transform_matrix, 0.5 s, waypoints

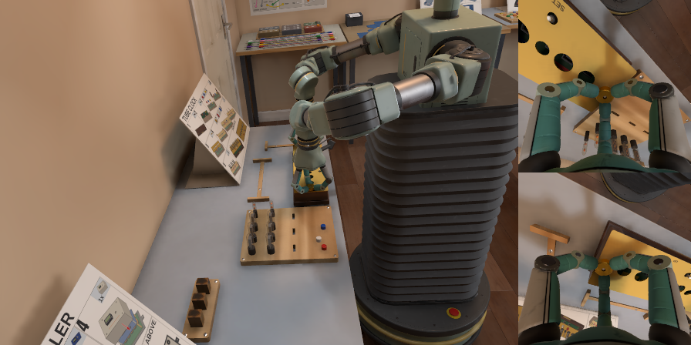R 416 -73 54, 0 0 -100, 13 99 0, 20, tips 0 -19 131, 15 8 132, -16 9 132. L 419 196 53, 0 0 -100, -94 34 0, 20, tips 0 18 131, 15 -9 131, -16 -8 131. Base. Camera 441 1134 732, 11 -83 -54, -99 -6 -11
right matrix: -0.992 0.128 -0.002 0.416 0.128 0.992 0.001 -0.073 0.002 0.001 -1.000 0.054; gripper: 0.020; thumb: 0.000 -0.019 0.131; index: 0.015 0.008 0.132; middle: -0.016 0.009 0.132
left matrix: -0.341 -0.940 0.004 0.419 -0.940 0.341 0.001 0.196 -0.002 -0.004 -1.000 0.053; gripper: 0.020; thumb: 0.000 0.018 0.131; index: 0.015 -0.009 0.131; middle: -0.016 -0.008 0.131
base: 0.000 0.000 0.000

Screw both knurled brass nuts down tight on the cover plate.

right matrix: -0.963 0.268 -0.002 0.416 0.268 0.963 0.000 -0.073 0.002 -0.001 -1.000 0.054; gripper: 0.027; thumb: 0.000 -0.022 0.131; index: 0.017 0.009 0.131; middle: -0.018 0.010 0.132
left matrix: -0.475 -0.880 -0.001 0.418 -0.880 0.475 0.005 0.196 -0.004 0.003 -1.000 0.052; gripper: 0.027; thumb: 0.000 0.021 0.131; index: 0.018 -0.010 0.131; middle: -0.018 -0.009 0.132
